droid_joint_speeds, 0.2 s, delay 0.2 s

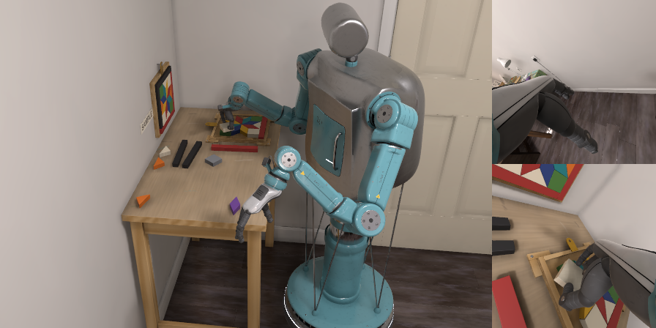R joints -3 18 32 125 -11 -107 59, 295 -531 58, 3 1 -100, 0 -100 -1, 27, tips 16 18 107, 16 77 108, 7 45 63. L joints 37 26 -23 119 13 -107 44, 507 242 149, 0 0 -100, -95 -30 0, 96, tips 15 12 123, 21 -106 124, 4 -106 125. Torso joints 305. Base. Camera 966 1262 1052, -33 -78 -53, -92 39 0

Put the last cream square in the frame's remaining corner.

[0.20, 0.26, 0.46, -0.78, -0.09, 0.11, 0.23, 0.87, 0.000, 0.000, 0.000, 0.000, 0.000, 0.000, 0.000, 0.000, 0.000, 0.00, 0.00, 0.01, 0.01, 0.01, -0.01, 0.00, 0.00, 0.000, 0.000, 0.000, 0.000, 0.000, 0.000, 0.000, 0.000, 0.000, -0.003, 0.000, 0.000, 0.00]
